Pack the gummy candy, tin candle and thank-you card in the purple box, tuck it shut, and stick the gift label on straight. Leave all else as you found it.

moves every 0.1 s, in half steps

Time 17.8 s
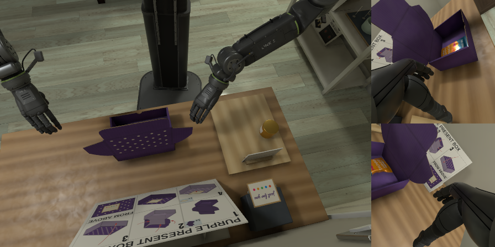C565 R405655326500600500554500416081t513490603i518589604m503590605r489590602l476588586e359591409 L521678344503600493569503572078t513506605i518415605m503415605r489415603l477417588e596604398

L629510489504462502500
L628510485504462502500e534486559
L628512485504462502500e527486554
L628510482504462502500e523492552
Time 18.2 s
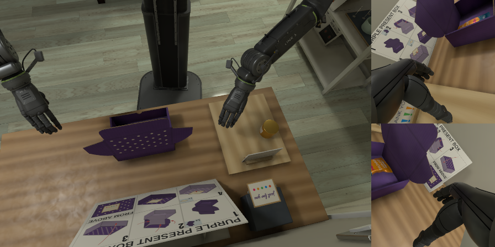C565 R405655326500600500554500416081t513490603i518589604m503590605r489590602l476588586e359591409 L544680342503600496550502587078t513506605i518415605m503415605r489415603l477417588e603602410

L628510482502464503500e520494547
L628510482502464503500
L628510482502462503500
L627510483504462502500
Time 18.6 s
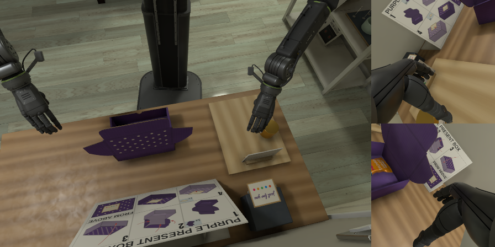C565 R405655326500600500554500416081t513490603i518589604m503590605r489590602l476588586e359591409 L567682339501600498529501596078t513506605i518415605m503415605r489415603l477417588e606601418

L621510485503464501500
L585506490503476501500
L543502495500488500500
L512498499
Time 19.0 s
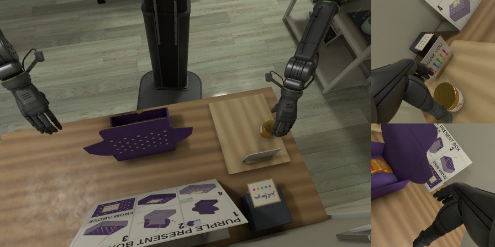C565 R405655326500600500554500416081t513490603i518589604m503590605r489590602l476588586e359591409 L583683336499600500513500599078t513506605i518415605m503415605r489415603l477417588e607601421

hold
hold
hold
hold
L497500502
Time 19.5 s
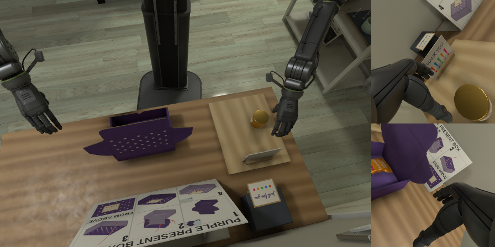C565 R405655326500600500554500416081t513490603i518589604m503590605r489590602l476588586e359591409 L583683336500600500513500599078t513506605i518415605m503415605r489415603l477417588e607601421

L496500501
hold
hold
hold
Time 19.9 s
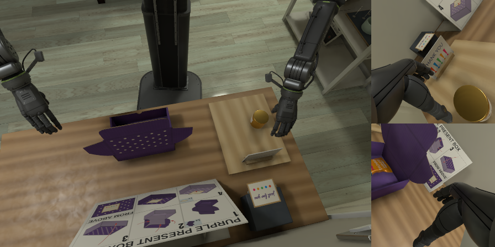C565 R405655325500600500554500416081t513490603i518589604m503590605r489590602l476588586e359591409 L583684336500600500513500599078t513506605i518415605m503415605r489415603l477417588e607601420

L475500534
L452508564
L452534567
L468562546t500498500i500504500m500503500r500502500l500502501
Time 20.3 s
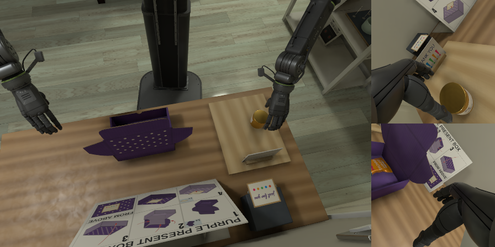C565 R405655326500600500554500416081t513490603i518589604m503590605r489590602l476588586e359591409 L577685344500600500513500599078t513506605i518415605m503415605r489415603l477417588e608602425

L483572521i500502501m500501500r500504500
L493564507t500491502i500505501m500503500
L498538504t500498500i500501500m500501500
L499516503t500494501i500504500m500502500
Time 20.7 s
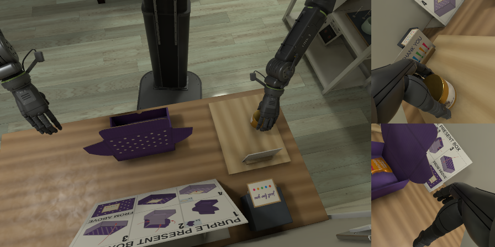C565 R405655325500600500554500416081t513490603i518589604m503590605r489590602l476588586e359591409 L575697346500600500513500599069t513500606i518420606m503418605r489419603l477419589e607606421

Lt500489500i500506500m500503500
Lt500501499i500502500m500504500r500503500l500502501
Lt500502499i500502500m500505500r500504500l500504502
Lt500503499i500502499m500505500r500504500l500504502
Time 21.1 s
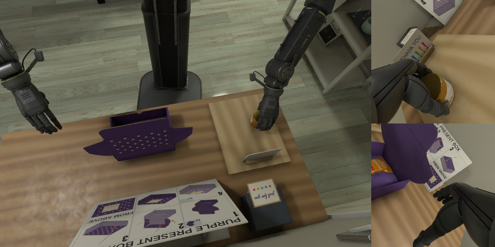C565 R405655326500600500554500416081t513490603i518589604m503590605r489590602l476588586e359591409 L575697346500600500513500599062t513498605i518424606m503422605r489421602l477421590e606606421

Lt500499499m500505500r500504500l500504502
Lt500497500i500503500m500505500r500504500l500505501
Lt500497500i500505500m500505500r500504500l500505501
Lt500496500i500505500m500505500r500504500l500505500
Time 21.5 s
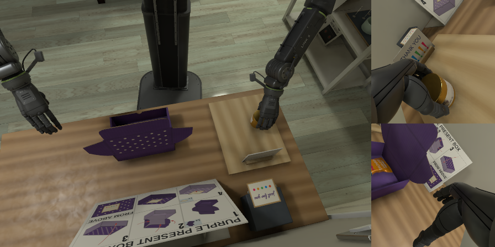C565 R405655326500600500554500416081t513490603i518589604m503590605r489590602l476588586e359591409 L575697346500600500513500599055t513496605i518428605m503428605r489426602l477427592e606606421

Li500505500m500499500r500504500l500504500
Lt500501500i500501500m500501500r500505500l500504500
Lt500493500i500503500m500502500r500507500l500503500
Lt500486499i500507499m500505499
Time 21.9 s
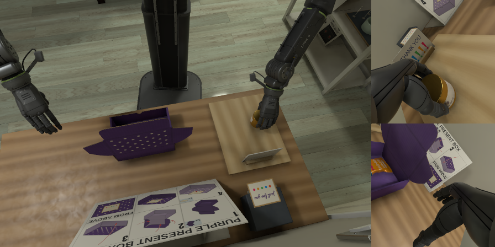C565 R405655326500600500554500416081t513490603i518589604m503590605r489590602l476588586e359591409 L575697346500600500513500599053t513495605i518430605m503429605r489432602l477432592e606606421

Lt501481498i500510499m500505499
Lm500505499
Lt501482498i499512499m500508499r500502500l500502500
hold
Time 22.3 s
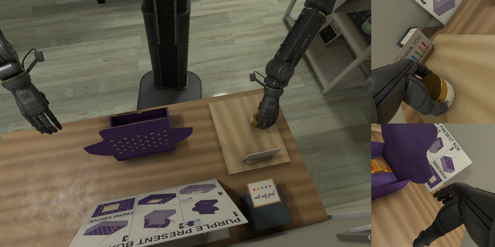C565 R405655326500600500554500416081t513490603i518589604m503590605r489590602l476588586e359591409 L575697346500600500513500599050t513492605i518431605m503430605r489436603l477434592e606606421

Ll500502500
Lt500482498r500503499
hold
L498492504
L487456509500502500500
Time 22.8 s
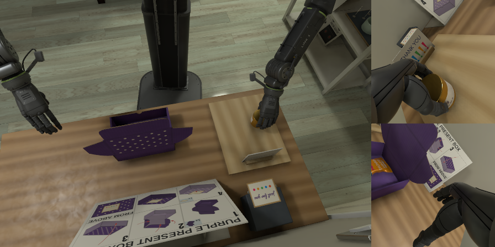C565 R405655325500600500554500416081t513490603i518589604m503590605r489590602l476588586e359591409 L575697347500600500513500599050t513493605i517431605m503431605r489437602l477435592e606606421

L472416512500506500500
L451400514500508500500
L433408512500510500500
L409436505500510500500e496488476
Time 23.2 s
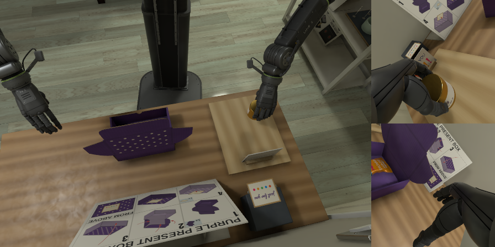C565 R405655326500600500554500416081t513490603i518589604m503590605r489590602l476588586e359591409 L566681348500600500518500598049t513493605i517432605m503431605r489437602l477435592e608602426

L390462498500510500500
L376480493500510500500
L371488492500510500500
L366490492501510502500
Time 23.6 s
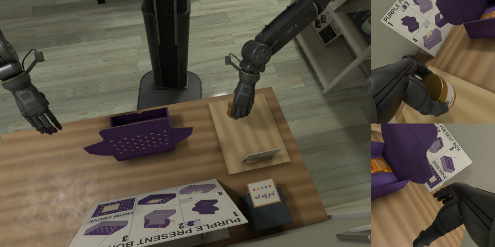C565 R405655325500600500554500416081t513490603i518589604m503590605r489590602l476588586e359591409 L545677347501600500524500597049t513493605i517432605m503431605r489437602l477435592e605602415

L366490492501510502500
L366490492499510503500e440516398
L368492491498510501500e430514398
L370492487498510501500e419514400
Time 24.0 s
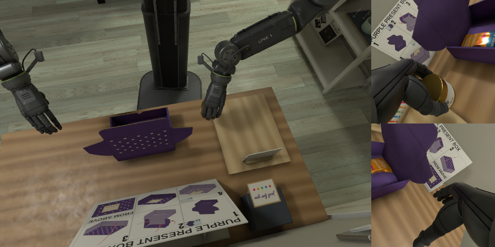C565 R405655325500600500554500416081t513490603i518589604m503590605r489590602l476588586e359591409 L521676345500600500529500596049t513493605i517432605m503431605r489437602l477435592e595605397

L369494483500510500500e409514402
L370496480500510500500e405514410
L370498477498510501500t499481498i500511499r501501500e397512418
L373498473498510501500
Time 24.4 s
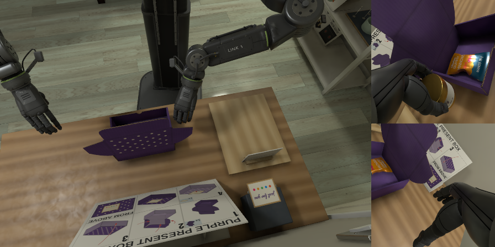C565 R405655325500600500554500416081t513490603i518589604m503590605r489590602l476588586e359591409 L498676340501600500535500594049t513493605i518432605m503431605r489437602l477435592e579607381

L372498469498510501500
L373500466498510501500
L374502465499510503500e385516455
L376502464499508503500e383512464
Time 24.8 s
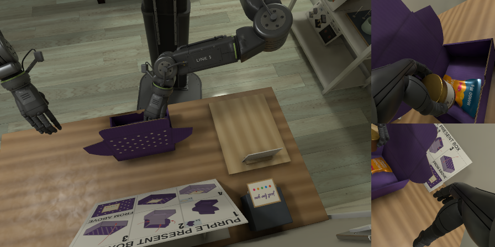C565 R405655325500600500554500416081t513490603i518589604m503590605r489590602l476588586e359591409 L475677334500600501540499591049t512493605i518432605m503431605r490437602l477435592e559610370

L376502464498508501500e379508472
L376500464498510501500e377508480
L383500467498510501500
L419498478
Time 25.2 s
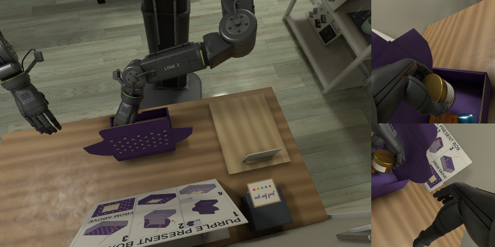C565 R404655325500600500554500416081t513490603i518589604m503590605r489590602l476588586e359591409 L453677328501600501546499589049t512493605i518432605m503431605r490436602l477435592e537611366

L463498489
hold
hold
hold
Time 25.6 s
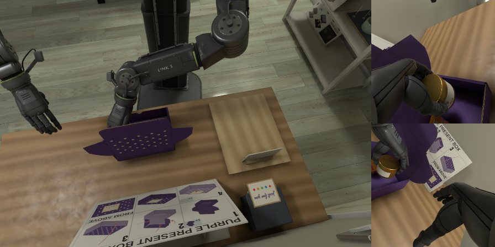C565 R405655325500600500554500416081t513490603i518589604m503590605r489590602l476588586e359591409 L451677327500600500546500589049t512493605i518432605m503431605r490437602l477435592e533612366

hold
Lt501481498r500501500
hold
L504498502
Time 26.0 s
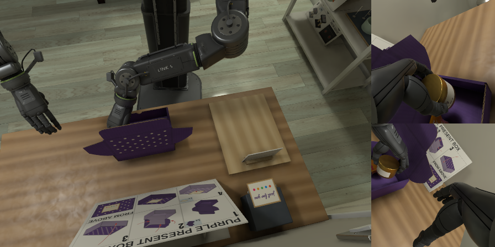C565 R404655325500600500554500416081t513490603i518589604m503590605r489590602l476588586e359591409 L451677327500600500546500589049t513493605i518432605m503431605r489436602l477435592e533612366

L506498501
hold
hold
hold
L501536504
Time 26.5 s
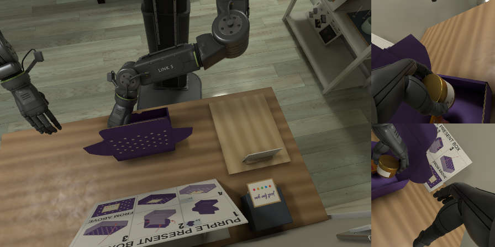C565 R405655325500600500554500416081t513490603i518589604m503590605r489590602l476588586e359591409 L451677326500600500546500589049t513493605i518432605m503431605r489436602l477435592e533612366

L501574504
L501598504e471556515
L501596504
L501578502
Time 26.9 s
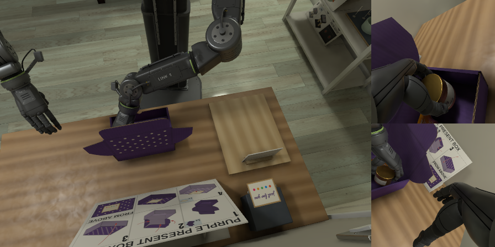C565 R405655325500600500554500416081t513490603i518589604m503590605r489590602l476588586e359591409 L451692327500600501546499589049t513493605i518432605m503431605r489436602l477435592e529620369

L502558503t501485499i499508499m501505499
L502532503t500495500i500503500m500502500r500501500
L502514503t500501500i500499500m500499500r500499500l500499500
Lt500501500i500499500m500499500r500498500l500498500
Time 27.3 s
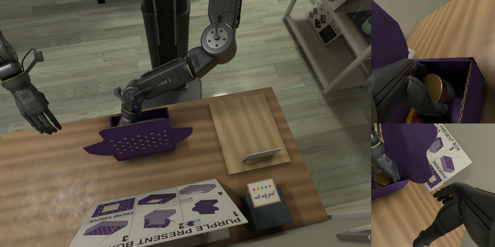C565 R405655326500600500554500416081t513490603i518589604m503590605r489590602l476588586e359591409 L451699327500600500546500589052t513494605i518431605m503430605r489436602l477435592e528625370

Lt500501500i500498500m500498500r500497500l500497500
Lt500502500i500498500m500497500r500497500l500497500
Lt500505500i500493500m500494500r500493500l500493500
Lt500508500i500490500m500491500r500485500l500488498
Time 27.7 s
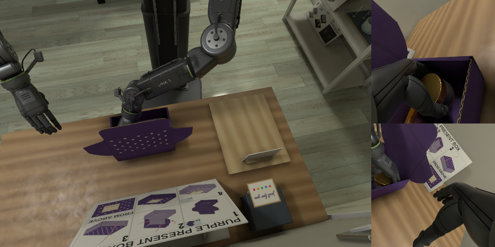C565 R405655325500600500554500416081t513490603i518589604m503590605r489590602l476588586e359591409 L451700327500600500546500589058t513497605i518427605m503426605r489432602l477431592e527625371

Lt500505500i500492500m500493500
hold
Ll500497499
Ll500497499
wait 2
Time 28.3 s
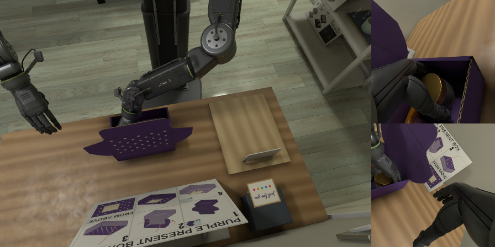C565 R405655325500600500554500416081t513490603i518589604m503590605r489590602l476588586e359591409 L451700327500600500546500589070t513502605i518419605m503419605r489419602l477419589e527625371

L505452504
L511410505500498500500t500498500i500502500m500503500r500502500l500502501e527446479
L531384513500492500500t500492500i500508500m500508500r500508500l500507503e549432476
L554392521500488500500t500489500i500511500m500512500r500512500l500511503e565434482
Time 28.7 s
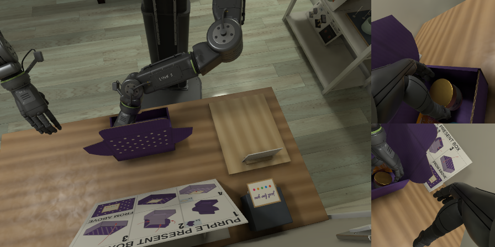C565 R404655325500600500554500416081t513490603i518589604m503590605r489590602l476588586e359591409 L452688327500600500545500590065t513499605i518422606m503422605r489422602l477421590e532618368

L584420530500484500500t500489500i500511500m500512500r500512500l500511502
L606448531502482499500t500490500i500511500m500512500r500512500l500512500
L624474532502480499500t500490500i500510500m500505500r500507500l500509499
L631486532502480499500t500492500i500505500m500505500r500505500l500502499e611482524
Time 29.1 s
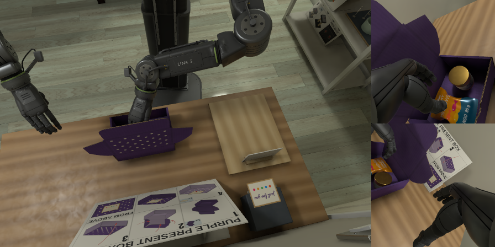C565 R405655326500600500554500416081t513490603i518589604m503590605r489590602l476588586e359591409 L468677332499600499535501594037t513486605i518437606m503437605r489436602l477436592e549612368

L634494532502480499500t500497500i500504500m500504500r500504500l500502500
L634494532502480499500t500501500m500501500
L635494531502480499500t500495499i500505499m500502499
L635494531502480499500t500498500i500501500m500501500e604482557
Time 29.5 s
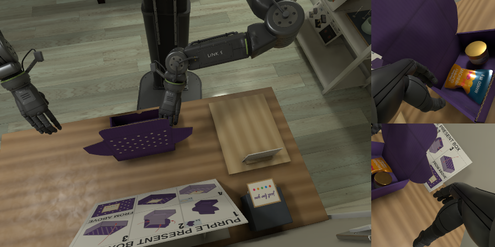C565 R405655326500600500554500416081t513490603i518589604m503590605r489590602l476588586e359591409 L491676337499600499524501597030t513483605i518441605m503439605r489440602l477438592e569610375

L635496527502480499500t500496500i500502500m500502500
L634496522502480499500t500501500i500498500m500501500
L632496512502480499500
L631498500502480499500t500501500
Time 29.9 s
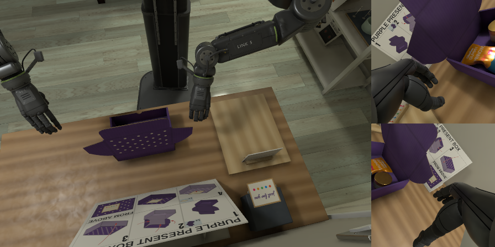C565 R405655326500600500554500416081t513490603i518589604m503590605r489590602l476588586e359591409 L515675341499600500512500599027t513481604i518441605m503441605r489440602l477438592e587607388

L629498487502480499500e566480571
L627498476501480497500e552476561
L623496464501480497500
L621496451499480498500
